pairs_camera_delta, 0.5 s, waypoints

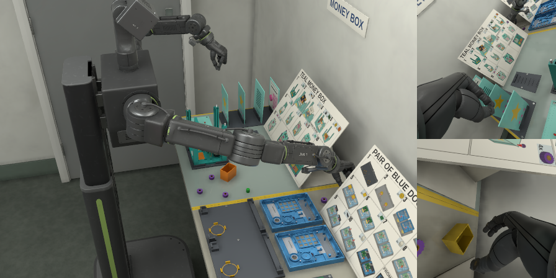R 482 158 1549, 49 84 21, 55 -49 68, 52, tips 12 7 105, 20 71 105, 6 72 106, -9 34 56, -18 33 50. L 43 -297 1866, 2 81 58, -96 -15 24, 0, tips 11 -33 104, 16 -40 105, 5 -37 59, -8 -34 52, -18 -33 47. Base. Camera 1092, -2 -82 -58

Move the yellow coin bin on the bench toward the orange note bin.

R: position x=-11 y=+18 z=+23 rotation rx=+0.0 ry=+0.4 rz=-0.6 grip=+1 thumb thumb_x=+0 thumb_y=+0 thumb_z=+0 index index_x=+0 index_y=+0 index_z=+1 middle middle_x=+0 middle_y=+0 middle_z=+0 ring ring_x=+0 ring_y=+0 ring_z=-1 little little_x=+1 little_y=+0 little_z=-1 | L: position x=+0 y=+0 z=+0 thumb thumb_x=+1 thumb_y=-3 thumb_z=+0 index index_x=+0 index_y=-1 index_z=+0 middle middle_x=+0 middle_y=+0 middle_z=+0 ring ring_x=+0 ring_y=+0 ring_z=+0 little little_x=+0 little_y=+0 little_z=+0 | base forward=+0 left=+0 turn_left=+0.0
